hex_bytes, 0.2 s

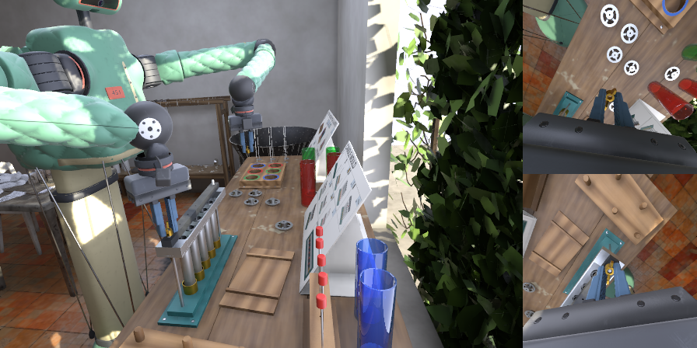R -213 292 559, 0 100 0, -77 0 -64, 15. L -70 270 1076, 0 100 0, 97 0 23, 15. Camera 510, -2 32 95, 100 7 0

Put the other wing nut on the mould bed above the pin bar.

8047FF804800800800EE3615699794800800800EE9
